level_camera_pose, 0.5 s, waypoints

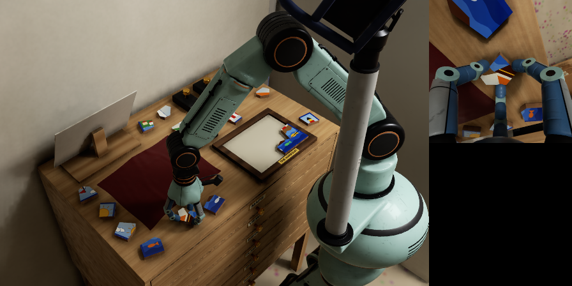R -72 1008 780, 1 100 0, -24 0 -97, 39, tips 0 -27 147, 24 13 147, -24 14 147. Base. Camera 1027, 0 69 73, 100 0 0
R482752445501600500476500403039t500500500i500500500m500500500 B500500500

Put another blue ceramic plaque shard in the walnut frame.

R486744449501600500473500404024t500505498i493496497m508495497
